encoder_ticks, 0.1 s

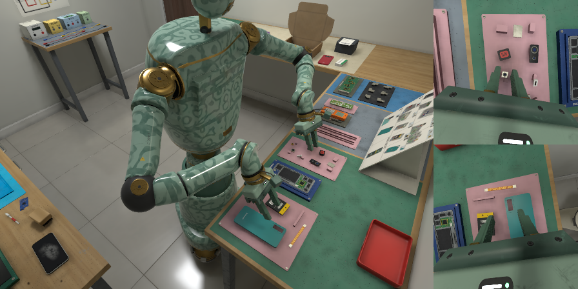R joints 64 54 -77 126 67 -95 -81, 472 -211 79, 50 2 -87, 4 -100 0, 50. L joints 59 54 -80 123 58 -80 -99, 451 194 26, 45 -14 -88, -28 -96 0, 23. Torso joints 324. Base. Camera 629 -642 752, -48 57 -67, 79 61 -4
2778,2660,1177,3482,2807,972,1128,50,2719,2666,1133,3451,2711,1141,925,23,324,0,0,2048

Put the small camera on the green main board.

2778,2660,1177,3482,2807,972,1128,50,2711,2661,1130,3441,2698,1151,922,23,324,0,0,2048
